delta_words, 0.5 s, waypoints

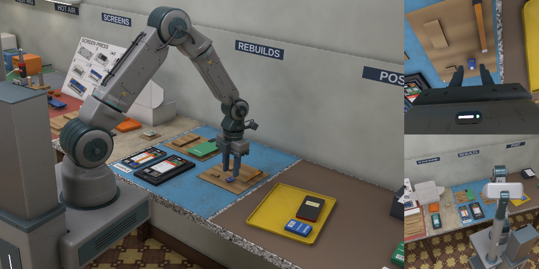R 121 723 1354, 0 100 -1, 65 -1 -76, 38. Base. Camera 771, 1 40 92, 100 -3 0

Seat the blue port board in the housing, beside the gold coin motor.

R down 24 near 1 cw 1 B500500500
